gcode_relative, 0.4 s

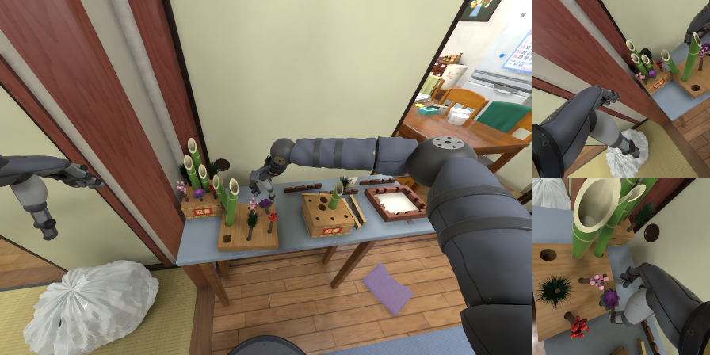R 577 -7 121, -13 -17 -98, 69 69 -21, 56, tips 15 11 125, 24 83 126, 7 82 126, -10 40 66, -21 39 59. L 377 360 331, 0 0 -100, -100 0 0, 96, tips 15 12 123, 21 -106 124, 4 -106 125, -13 -107 122, -28 -104 102. Camera 144 12 600, 74 -5 -67, -5 -100 1

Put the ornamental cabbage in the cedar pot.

T1 G91 G1 X-0.9 Y0.4 Z-2.2 A0.0 B0.0 C0.0 S55.8
T2 G91 G1 X-0.8 Y-0.5 Z0.3
